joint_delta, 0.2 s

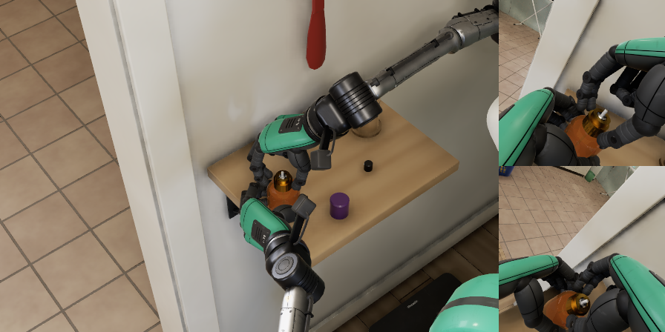R joints 94 37 -89 113 52 -72 65, 502 -34 80, 4 1 -100, 96 28 4, 35, tips 15 21 125, 24 71 126, 6 70 125, -10 40 63, -21 39 57. L joints 49 47 -70 115 -2 -28 135, 504 -39 40, 19 -89 -40, -98 -20 -2, 44, tips 15 -13 124, 21 -71 125, 5 -73 126, -12 -73 121, -27 -84 109. Torso joints 230. Camera -20 659 1083, 43 -51 -74, -80 -59 -6

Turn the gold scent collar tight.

R503550503467660665168499t500501500i500500500m500500500r500500501l500500502 L497497499497503501504485t501470493i499516496m500510497r500505499l494503501
